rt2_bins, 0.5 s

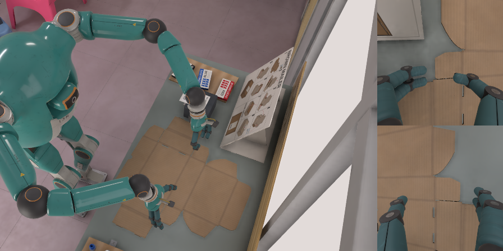R 641 -197 63, 32 18 -93, -1 -98 -20, 126, tips 0 -75 146, 12 74 147, -12 74 147. L 668 120 34, 28 -22 -94, -13 -97 19, 46, tips 0 32 130, 12 -31 131, -12 -31 131. Base. Camera 813 -632 1358, -14 52 -84, 93 36 6

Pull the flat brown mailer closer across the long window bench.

0 129 128 114 128 128 128 0 128 128 128 128 128 128 128 128 128 129 128 114 127 127 128 162 128 128 128 128 128 128 128 128 128 128 128 128
